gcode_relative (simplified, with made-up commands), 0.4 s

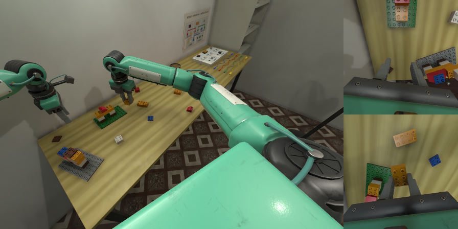R 683 -104 102, 0 0 -100, -76 -66 0, 31. L 680 164 131, -1 0 -100, -99 -11 1, 48. Base. Camera 125 -41 548, 58 -35 -73, -51 -86 0

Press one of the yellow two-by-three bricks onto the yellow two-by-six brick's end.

T1 G91 G1 X38.6 Y78.8 Z5.3 A0.0 B-0.2 C-20.8 S0.0
T2 G91 G1 X-3.8 Y17.2 Z1.4 A0.0 B0.0 C-0.7 S47.6
